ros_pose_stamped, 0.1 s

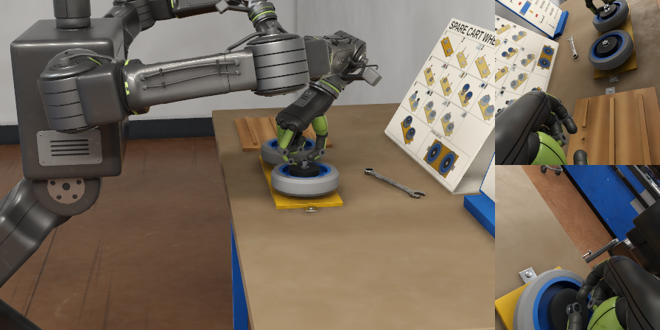R 424 -62 52, 0 1 -100, -89 -45 0, 7, tips 17 31 106, 18 63 108, 7 44 73, -10 41 66, -21 39 60. L 425 371 119, -1 -1 -100, -50 86 0, 11, tips 17 -28 106, 17 -66 108, 6 -44 74, -9 -40 66, -21 -39 59. Base. Camera 206 -1454 508, 8 95 -31, 100 -9 -2
right_pose: {position: {x: 0.4242, y: -0.0616, z: 0.0520}, orientation: {x: -0.851, y: 0.525, z: 0.003, w: 0.002}}
right_gripper: {position: 0.0074}
right_thumb: {thumb_x: 0.0175, thumb_y: 0.0309, thumb_z: 0.1063}
right_index: {index_x: 0.0177, index_y: 0.0630, index_z: 0.1081}
right_middle: {middle_x: 0.0067, middle_y: 0.0436, middle_z: 0.0735}
right_ring: {ring_x: -0.0097, ring_y: 0.0406, ring_z: 0.0659}
right_little: {little_x: -0.0214, little_y: 0.0392, little_z: 0.0597}
left_pose: {position: {x: 0.4247, y: 0.3706, z: 0.1192}, orientation: {x: 0.261, y: -0.965, z: 0.003, w: 0.005}}
left_gripper: {position: 0.0115}
left_thumb: {thumb_x: 0.0174, thumb_y: -0.0284, thumb_z: 0.1062}
left_index: {index_x: 0.0174, index_y: -0.0660, index_z: 0.1076}
left_middle: {middle_x: 0.0059, middle_y: -0.0438, middle_z: 0.0740}
left_ring: {ring_x: -0.0095, ring_y: -0.0398, ring_z: 0.0656}
left_little: {little_x: -0.0210, little_y: -0.0394, little_z: 0.0593}
base: {forward: 0.0000, left: 0.0000, turn_left: 0.000}

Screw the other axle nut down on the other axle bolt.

right_pose: {position: {x: 0.4244, y: -0.0620, z: 0.0512}, orientation: {x: -0.863, y: 0.505, z: 0.001, w: 0.001}}
right_thumb: {thumb_x: 0.0174, thumb_y: 0.0303, thumb_z: 0.1063}
right_index: {index_x: 0.0179, index_y: 0.0627, index_z: 0.1080}
right_middle: {middle_x: 0.0066, middle_y: 0.0437, middle_z: 0.0733}
right_ring: {ring_x: -0.0097, ring_y: 0.0406, ring_z: 0.0657}
right_little: {little_x: -0.0212, little_y: 0.0393, little_z: 0.0597}
left_pose: {position: {x: 0.4252, y: 0.3697, z: 0.1194}, orientation: {x: 0.261, y: -0.965, z: 0.003, w: 0.005}}
left_gripper: {position: 0.0116}
left_thumb: {thumb_x: 0.0179, thumb_y: -0.0280, thumb_z: 0.1066}
left_index: {index_x: 0.0173, index_y: -0.0658, index_z: 0.1074}
left_middle: {middle_x: 0.0058, middle_y: -0.0431, middle_z: 0.0736}
left_ring: {ring_x: -0.0095, ring_y: -0.0399, ring_z: 0.0650}
left_little: {little_x: -0.0217, little_y: -0.0395, little_z: 0.0587}
base: {forward: 0.0002, left: 0.0002, turn_left: 0.000}
